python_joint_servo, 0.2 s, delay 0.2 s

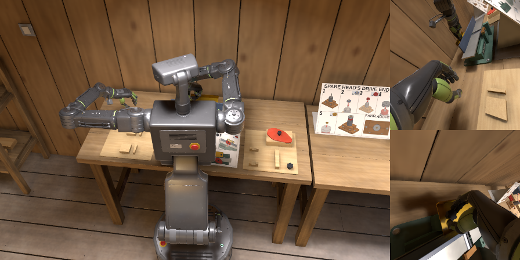R joints 101 0 -114 84 77 -93 133, 500 -5 146, -3 -1 -100, 66 -75 -1, 28, tips 17 24 124, 24 67 126, 7 65 126, -10 43 56, -22 41 51. L joints 72 91 -85 104 137 -48 -71, 402 352 168, 13 -23 -97, -48 84 -26, 24, tips 15 -27 124, 21 -66 126, 5 -66 125, -13 -67 121, -27 -68 110. Torso joints 468. Base. Camera -1079 -141 1501, 69 6 -72, 5 -100 -3
right.servo_j([1.758, -0.001, -1.992, 1.473, 1.342, -1.622, 2.315])
right.gripper.move(0.028)
right.move_thumb(0.017, 0.024, 0.124)
right.move_index(0.024, 0.067, 0.126)
right.move_middle(0.007, 0.065, 0.126)
right.move_ring(-0.010, 0.043, 0.056)
right.move_little(-0.022, 0.041, 0.051)
left.servo_j([1.263, 1.585, -1.490, 1.820, 2.389, -0.842, -1.244])
left.gripper.move(0.024)
left.move_thumb(0.015, -0.027, 0.124)
left.move_index(0.021, -0.066, 0.126)
left.move_middle(0.005, -0.066, 0.125)
left.move_ring(-0.013, -0.067, 0.121)
left.move_little(-0.027, -0.068, 0.110)
torso.move(0.468)
base.move(0.000, 0.000, 0.000)

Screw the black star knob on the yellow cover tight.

right.servo_j([1.790, 0.121, -1.990, 1.647, 1.204, -1.436, 2.054])
right.gripper.move(0.049)
right.move_thumb(0.016, 0.015, 0.124)
right.move_index(0.023, 0.079, 0.126)
right.move_middle(0.007, 0.078, 0.125)
right.move_ring(-0.010, 0.041, 0.062)
right.move_little(-0.022, 0.039, 0.056)
left.servo_j([1.263, 1.585, -1.490, 1.820, 2.388, -0.842, -1.243])
left.move_middle(0.004, -0.066, 0.125)
left.move_ring(-0.013, -0.066, 0.121)
left.move_little(-0.027, -0.069, 0.110)
